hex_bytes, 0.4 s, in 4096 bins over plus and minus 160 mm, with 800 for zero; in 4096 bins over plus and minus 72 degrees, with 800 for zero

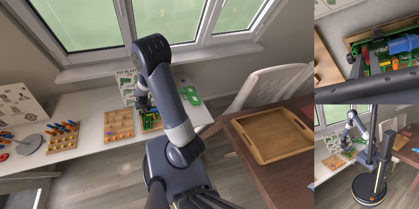R -96 714 391, 0 100 0, 97 0 24, 16. Base. Head -13 58. Camera 1519, 0 85 53, 100 0 0

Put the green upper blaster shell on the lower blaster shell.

80882A7147FC7FE7FF7DE800800800800800
